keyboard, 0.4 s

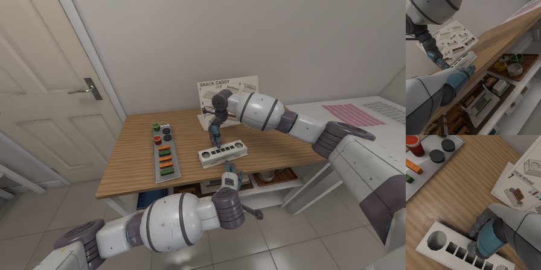R 80 555 515, 17 77 -62, -26 64 73, 14, tips 21 41 153, 30 75 154, 6 75 155. L 119 624 288, 3 99 15, -16 16 -98, 36, tips 72 -128 92, 38 -177 120, 6 -191 124. Camera 1390, 0 68 73, 100 0 0

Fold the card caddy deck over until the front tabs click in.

R> d1 f4 s1 x13 L> x15 index 0 -1 -2 middle 0 0 1
